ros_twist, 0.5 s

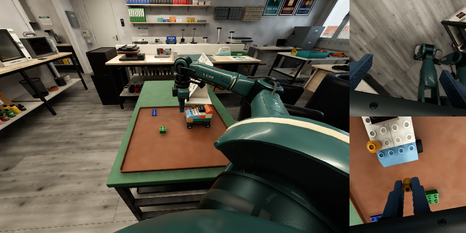R 426 -430 971, 0 -1 -100, -78 63 -1, 14. L 271 331 1023, 1 0 -100, 1 -100 0, 110. Base. Head -44 37. Camera 92 -60 1299, 57 -55 -60, -69 -72 0

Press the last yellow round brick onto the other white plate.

right_twist: {linear: {x: -0.098, y: -0.071, z: 0.025}, angular: {x: 0.01, y: 0.00, z: 0.00}}
right_gripper: {position: 0.000}
left_twist: {linear: {x: 0.000, y: 0.000, z: 0.000}, angular: {x: 0.00, y: 0.00, z: 0.00}}
left_gripper: {position: 0.110}
cmd_vel: {linear: {x: 0.000, y: 0.000}, angular: {z: 0.000}}
head: {pan: 0.00, tilt: 0.00}
